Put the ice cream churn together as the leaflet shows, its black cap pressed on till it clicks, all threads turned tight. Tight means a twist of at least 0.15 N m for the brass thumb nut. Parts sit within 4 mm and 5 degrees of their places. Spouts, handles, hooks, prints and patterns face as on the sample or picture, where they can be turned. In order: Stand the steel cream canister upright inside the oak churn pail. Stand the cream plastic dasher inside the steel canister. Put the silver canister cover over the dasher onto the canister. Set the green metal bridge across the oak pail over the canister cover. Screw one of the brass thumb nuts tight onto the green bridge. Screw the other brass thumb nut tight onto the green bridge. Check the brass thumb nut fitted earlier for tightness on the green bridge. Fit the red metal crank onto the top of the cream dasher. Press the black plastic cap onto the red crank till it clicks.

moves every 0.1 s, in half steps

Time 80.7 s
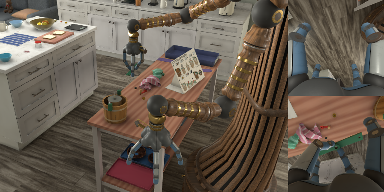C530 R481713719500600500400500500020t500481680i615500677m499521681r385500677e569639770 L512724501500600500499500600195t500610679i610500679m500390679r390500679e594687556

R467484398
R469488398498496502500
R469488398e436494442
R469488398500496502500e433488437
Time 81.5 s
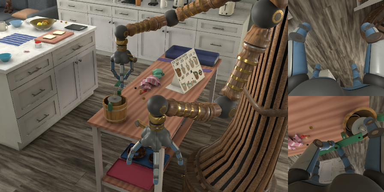C530 R465709671500600501400500495020t500481680i615500677m499521681r385500677e541636742 L512724501500600500499500600195t500610679i610500679m500390679r390500679e594687556

R469502398e449490413
R468506404498498502500e455488414
R474512419
R481516438500498502500
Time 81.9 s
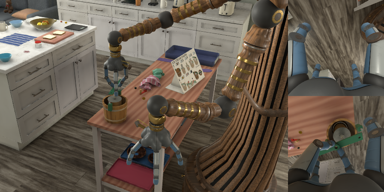C530 R458711650501600500400501493020t500481680i615500677m499521681r385500677e531634723 L512724501500600500499500600195t500610679i610500679m500390679r390500679e594687556

R489518464
R496514485
hold
R502500502
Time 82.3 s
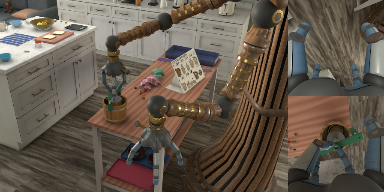C530 R456714644500600501400500492020t500481680i615500677m499521681r385500677e530634718 L512724501500600500499500600195t500610679i610500679m500390679r390500679e594687556

hold
hold
hold
hold
R503498505
